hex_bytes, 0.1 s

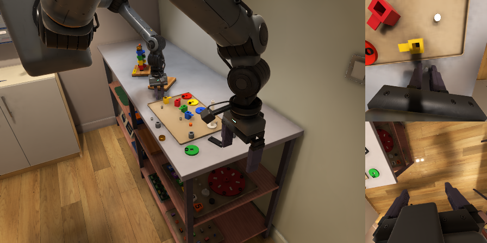R 128 427 474, 0 100 0, 43 0 -90, 94. L -146 667 1221, 1 100 0, -98 1 -18, 22. Base. Camera 686, -2 57 82, 100 3 0

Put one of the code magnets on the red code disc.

800800800800800800000805803805800800800FFF800800800
